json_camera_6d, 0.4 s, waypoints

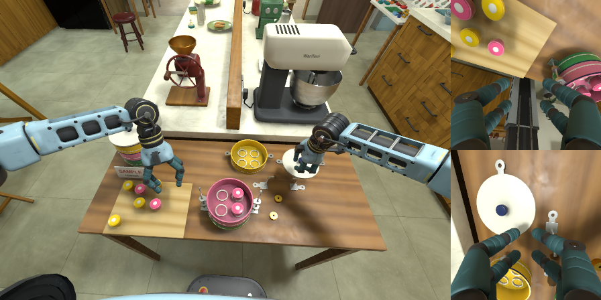R 274 48 695, 1 46 89, -7 89 -46, 15, tips 19 -16 131, 19 16 131, -19 16 131, -19 -16 131. L -173 97 581, 15 86 48, 94 -28 21, 45, tips 19 31 131, 19 -30 131, -19 -29 131, -19 30 131. Base. Head 4 53. Camera 682, 0 -60 -80
{"right": {"position": [0.274, 0.048, 0.695], "rotation": [0.998, 0.054, -0.041, -0.066, 0.887, -0.457], "gripper": 0.015, "thumb": [0.019, -0.016, 0.131], "index": [0.019, 0.016, 0.131], "middle": [-0.019, 0.016, 0.131], "ring": [-0.019, -0.016, 0.131]}, "left": {"position": [-0.173, 0.097, 0.581], "rotation": [-0.313, -0.421, 0.851, 0.938, -0.278, 0.208], "gripper": 0.045, "thumb": [0.019, 0.031, 0.131], "index": [0.019, -0.030, 0.131], "middle": [-0.019, -0.029, 0.131], "ring": [-0.019, 0.030, 0.131]}, "base": [0.000, 0.000, 0.000], "head": [0.065, 0.919]}

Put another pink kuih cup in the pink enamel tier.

{"right": {"position": [0.274, 0.048, 0.694], "rotation": [0.998, 0.053, -0.041, -0.066, 0.887, -0.457], "gripper": 0.015, "thumb": [0.019, -0.016, 0.131], "index": [0.019, 0.017, 0.131], "middle": [-0.019, 0.016, 0.131], "ring": [-0.019, -0.016, 0.131]}, "left": {"position": [-0.235, 0.164, 0.621], "rotation": [-0.601, -0.270, 0.752, 0.744, -0.531, 0.404], "gripper": 0.044, "thumb": [0.019, 0.031, 0.131], "index": [0.019, -0.030, 0.131], "middle": [-0.019, -0.030, 0.131], "ring": [-0.019, 0.030, 0.131]}, "base": [0.000, 0.000, 0.000], "head": [0.064, 0.918]}
